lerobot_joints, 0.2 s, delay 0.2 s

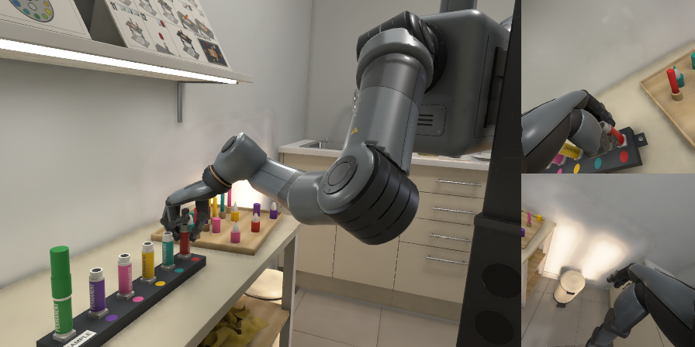R joints 48 146 -79 130 -48 22 159, 380 -424 282, 0 -1 -100, 100 -1 0, 96, tips 17 -13 122, 29 106 123, 6 107 125, -18 107 121. L joints -25 47 -13 129 -5 -71 75, 421 380 76, 10 3 -99, -78 -62 -10, 14, tips 16 -29 124, 25 -60 125, 6 -61 124, -14 -42 57. Torso joints 685. Base. Camera -230 813 358, 69 -70 -18, -71 -71 4
{"right_j1.pos": 47.7, "right_j2.pos": 146.5, "right_j3.pos": -78.7, "right_j4.pos": 129.8, "right_j5.pos": -48.4, "right_j6.pos": 21.7, "right_j7.pos": 158.5, "right_grip.pos": 100, "right_thumb_x.pos": 16.8, "right_thumb_y.pos": -12.7, "right_thumb_z.pos": 121.9, "right_index_x.pos": 29.1, "right_index_y.pos": 106.0, "right_index_z.pos": 123.5, "right_middle_x.pos": 5.6, "right_middle_y.pos": 107.0, "right_middle_z.pos": 124.6, "right_ring_x.pos": -18.0, "right_ring_y.pos": 106.8, "right_ring_z.pos": 121.1, "left_j1.pos": -25.3, "left_j2.pos": 46.6, "left_j3.pos": -12.8, "left_j4.pos": 129.0, "left_j5.pos": -5.1, "left_j6.pos": -70.7, "left_j7.pos": 75.0, "left_grip.pos": 15, "left_thumb_x.pos": 16.5, "left_thumb_y.pos": -29.4, "left_thumb_z.pos": 123.5, "left_index_x.pos": 24.6, "left_index_y.pos": -59.5, "left_index_z.pos": 125.0, "left_middle_x.pos": 5.6, "left_middle_y.pos": -60.7, "left_middle_z.pos": 124.2, "left_ring_x.pos": -13.5, "left_ring_y.pos": -42.5, "left_ring_z.pos": 56.5, "t1.pos": 685.2, "forward.pos": 0.0, "left.pos": 0.0, "turn_left.pos": 0.0}

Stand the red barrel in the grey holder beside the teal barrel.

{"right_j1.pos": 47.8, "right_j2.pos": 146.5, "right_j3.pos": -78.7, "right_j4.pos": 129.8, "right_j5.pos": -48.4, "right_j6.pos": 21.7, "right_j7.pos": 158.5, "right_grip.pos": 100, "right_thumb_x.pos": 16.8, "right_thumb_y.pos": -12.7, "right_thumb_z.pos": 121.9, "right_index_x.pos": 29.1, "right_index_y.pos": 105.9, "right_index_z.pos": 123.5, "right_middle_x.pos": 5.6, "right_middle_y.pos": 107.0, "right_middle_z.pos": 124.6, "right_ring_x.pos": -18.0, "right_ring_y.pos": 106.8, "right_ring_z.pos": 121.1, "left_j1.pos": -25.4, "left_j2.pos": 46.9, "left_j3.pos": -12.2, "left_j4.pos": 129.9, "left_j5.pos": -4.3, "left_j6.pos": -71.6, "left_j7.pos": 74.6, "left_grip.pos": 24, "left_thumb_x.pos": 16.4, "left_thumb_y.pos": -25.1, "left_thumb_z.pos": 123.5, "left_index_x.pos": 25.3, "left_index_y.pos": -66.6, "left_index_z.pos": 125.0, "left_middle_x.pos": 5.6, "left_middle_y.pos": -66.8, "left_middle_z.pos": 124.3, "left_ring_x.pos": -13.5, "left_ring_y.pos": -42.0, "left_ring_z.pos": 58.5, "t1.pos": 685.2, "forward.pos": -0.1, "left.pos": 0.0, "turn_left.pos": 0.0}
